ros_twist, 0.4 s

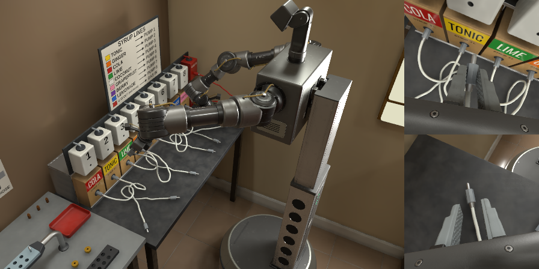R 483 -202 82, -43 -42 -80, -71 71 0, 29. L 581 411 224, 55 15 -82, 25 -97 -1, 17. Camera -325 1288 1295, 41 -67 -62, -84 -53 1

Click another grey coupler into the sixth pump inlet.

right_twist: {linear: {x: 0.000, y: -0.008, z: -0.028}, angular: {x: 0.00, y: 0.00, z: 0.00}}
right_gripper: {position: 0.029}
left_twist: {linear: {x: 0.103, y: 0.081, z: 0.018}, angular: {x: 0.00, y: -0.02, z: -0.24}}
left_gripper: {position: 0.000}
